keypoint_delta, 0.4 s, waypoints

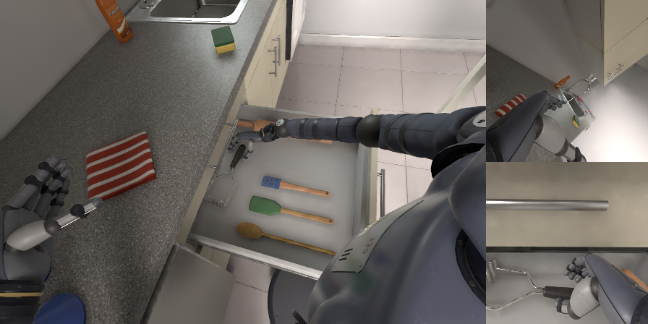R -131 787 519, -54 74 -40, -79 -27 56, 45, tips 15 17 124, 21 77 125, 4 77 125, -13 78 122, -28 80 109. L -296 274 152, 62 -1 79, 78 4 -62, 96, tips 15 12 123, 21 -106 124, 4 -106 125, -13 -107 122, -28 -104 102. Camera 839, -11 85 52, 99 13 0

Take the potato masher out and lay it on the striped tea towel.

R494529494502501498495498503t500500500i500500500m500500500r500500500l500500500 L500500500
